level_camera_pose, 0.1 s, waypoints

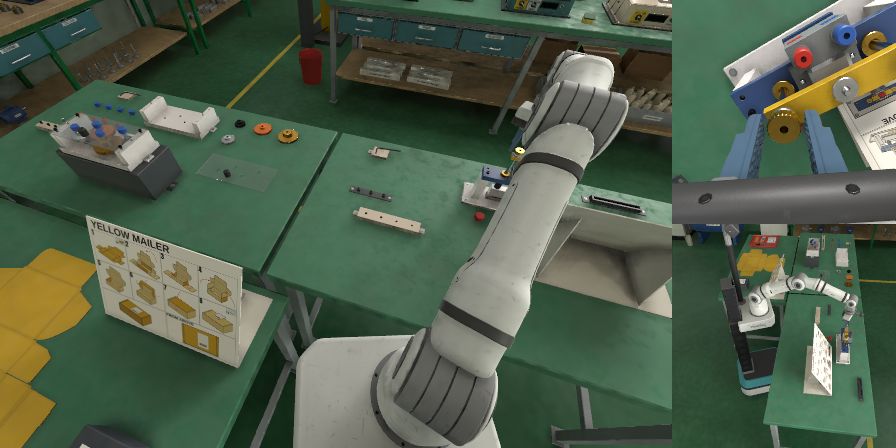R 526 548 670, 0 100 0, 73 0 -68, 33. Base. Head -2 53. Camera 764, 0 80 60, 100 0 0
R631637418500600500573500432033 B500500500 E500500

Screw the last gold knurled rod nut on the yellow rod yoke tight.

R631637418500600500573500431000 B501500500 E505501
